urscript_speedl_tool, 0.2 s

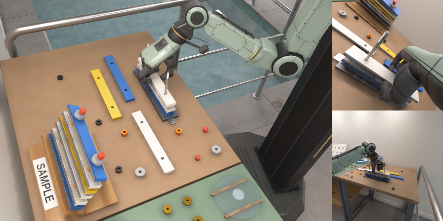R 31 754 791, -1 100 3, -91 0 -42, 18, tips 23 30 129, 23 81 130, 8 54 75, -14 52 68. Base. Camera 812, 7 75 66, 100 -9 0

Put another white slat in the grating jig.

speedl(in_tool([0.004, 0.005, -0.022, 0.00, 0.00, 0.00]), a=5)
rq_move(212)
set_thumb([0.000, 0.000, 0.000])
set_index([-0.001, 0.005, 0.001])
set_middle([0.000, 0.000, 0.000])
set_ring([0.000, 0.000, 0.000])
set_base([0.000, 0.000, 0.00])
